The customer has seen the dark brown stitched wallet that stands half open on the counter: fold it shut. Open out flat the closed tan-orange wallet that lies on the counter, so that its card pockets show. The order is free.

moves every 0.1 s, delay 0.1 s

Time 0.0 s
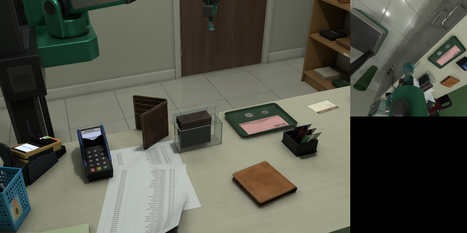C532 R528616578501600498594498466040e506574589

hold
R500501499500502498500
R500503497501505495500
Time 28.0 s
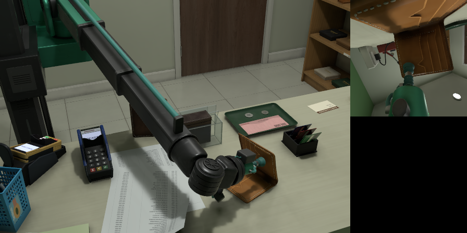C532 R553656445576528559438500579000e504639438

R516496514
R516498513
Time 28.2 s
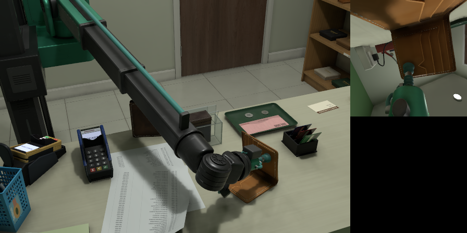C532 R557655448576528559438500579000e508638441

R516500513
R513502511
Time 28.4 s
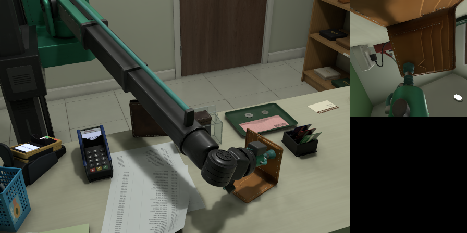C532 R560655451576528559438500579000e511638443

R509502508
R505500504
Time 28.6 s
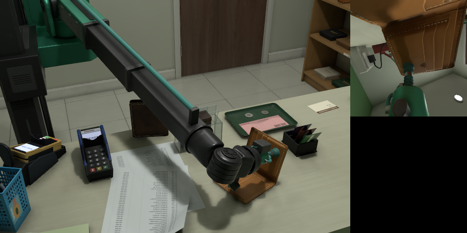C532 R563656452576528559438500579000e513639445

hold
hold
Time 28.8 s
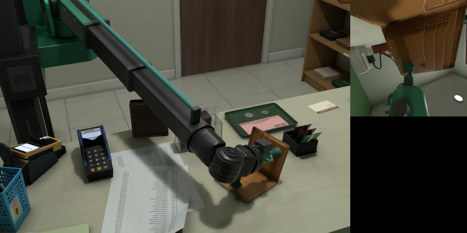C532 R563655453576528559438500579000e513639445

hold
R502501502498500503500
R504502504495500507500
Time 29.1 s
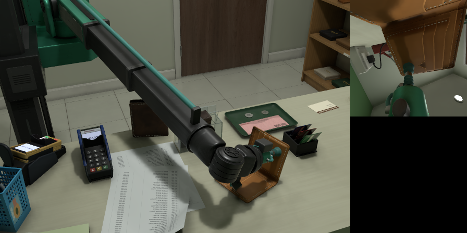C532 R563656453576528559438500579000e514638446

R508502506491500511500
R510504507489500513500
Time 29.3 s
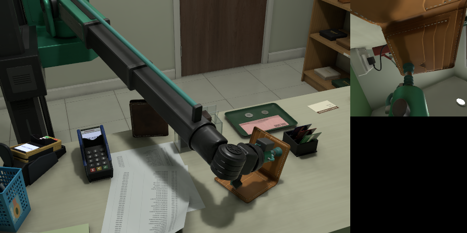C532 R564656454573536558438500579000e516635448

R511505507488501514500
R511505506488501514500
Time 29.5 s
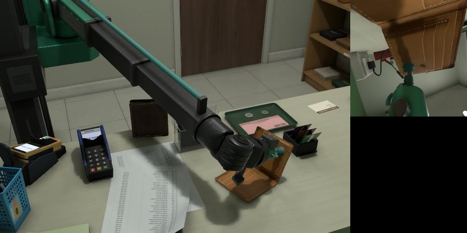C532 R567657455569548554438500579000e520630451

R512506507488501515500
R512508506489501515500
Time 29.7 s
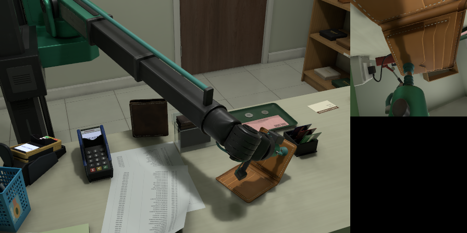C532 R569658457563560549439500579000e526627454

R512508505489501514500
R511508505489501514500
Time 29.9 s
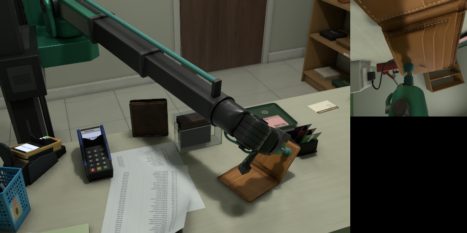C532 R572660458556571543440500580000e531624458

R510509505489501514500
R511511505488500514500
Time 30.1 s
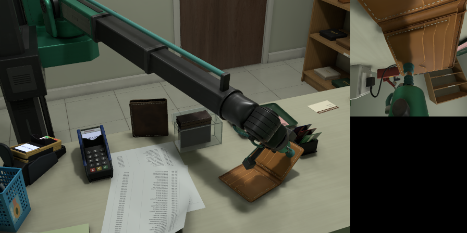C532 R574662459548580537440500580000e537622462

R510511504488500514500
R509511503489501515500
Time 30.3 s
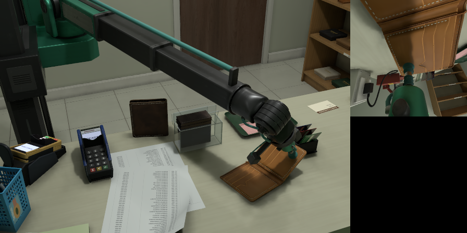C532 R577665460539587529440500580000e543621466

R507511502489501514500
R506512503489501514500
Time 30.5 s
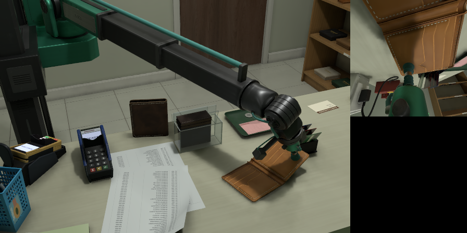C532 R579667460529593522441500581000e549621469

R504511502490500513500
R503509501492500511500
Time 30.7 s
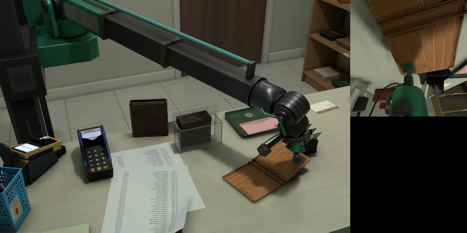C532 R580670461520597514441500581000e554622473

R502506501494500508500
R501504500496500505500
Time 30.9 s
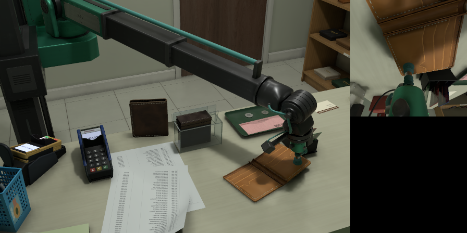C532 R580672461512599509441500581000e558622475

R500502500
R500501501499500501500
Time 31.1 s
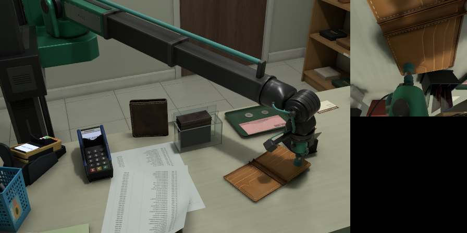C532 R581672461509599507441500581000e559623475

hold
hold
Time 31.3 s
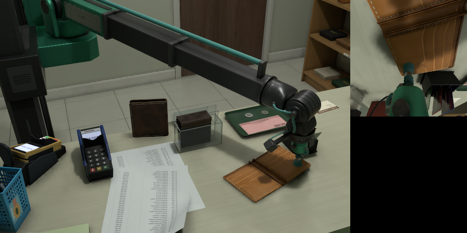C532 R580673461508599506441500581000e559623476

R500499500500500500530
hold
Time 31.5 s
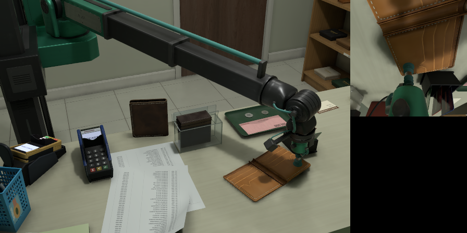C532 R580673461508599506441500581000e559623476

hold
hold
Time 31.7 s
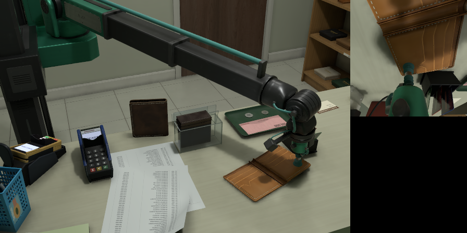C532 R580672461508599506441500581000e559623476

hold
R500500500
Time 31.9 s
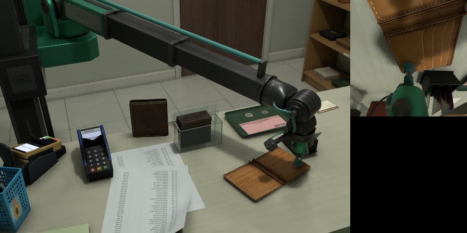C532 R580672461508599506441500581040e559623476

hold
R500496500
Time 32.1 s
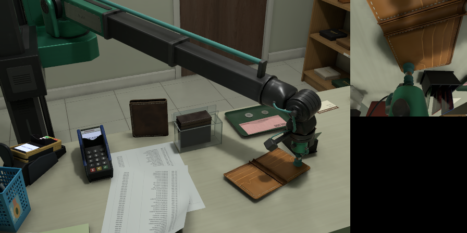C532 R580672461508599506441500581040e559623476

R499492500499500499500
R499489500496501496500
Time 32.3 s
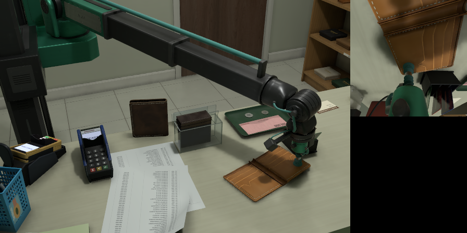C532 R581671461509599506441500581040e558621476

R499486500493501493500
R499483501489502490500
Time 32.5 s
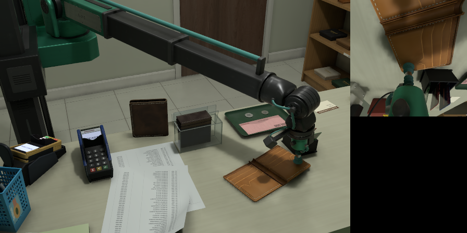C532 R580669461512599502442505581040e556619478

R498481502487502487500
R498481503487502487500
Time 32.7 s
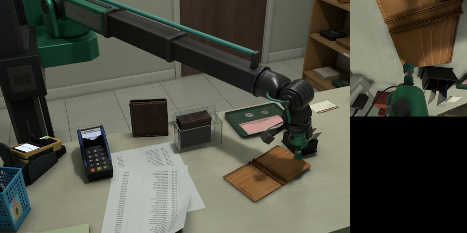C532 R580665461520598493444518581040e551616484

R497482503487502487500
R497482503486502487500
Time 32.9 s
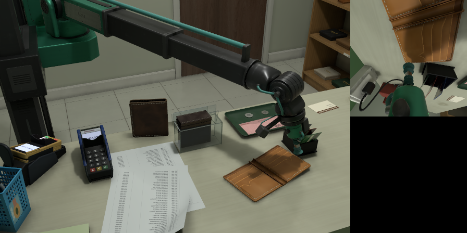C532 R579661462529594483448531579040e546614489

R496482503486502487500
R496481503487502487500
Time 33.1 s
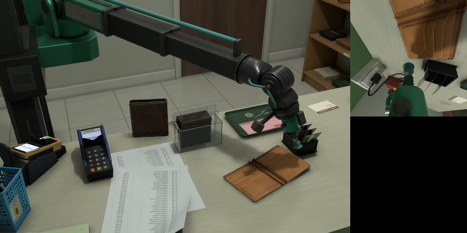C532 R579657462538588472452544576040e542613495

R496481504487502487500
R496480504487502487500
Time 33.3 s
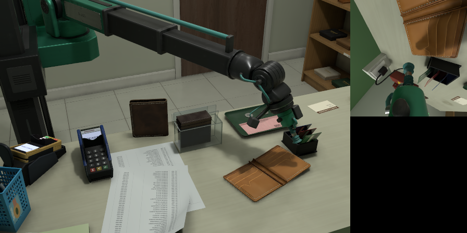C532 R578653463545581463458556572040e537613500

R496480504486502487500
R495480504486502487500
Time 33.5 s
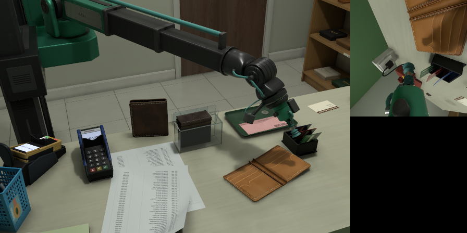C532 R577648464552572455465567566040e533613505

R495480504487502487500
R496483503490501489500
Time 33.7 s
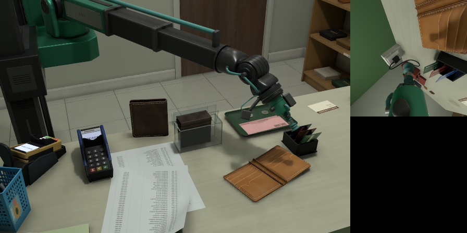C532 R576644465558562446473576559040e529613509

R497488502492501492500
R498494501
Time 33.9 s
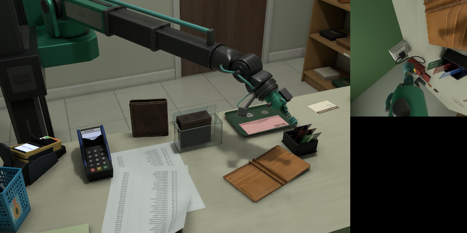C532 R575640466562553442479582553040e527614512

R499498501499500498500
hold
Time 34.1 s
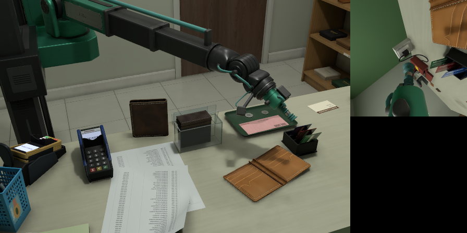C532 R575639466563550440481584551040e526614512

R500500500500500500500
hold
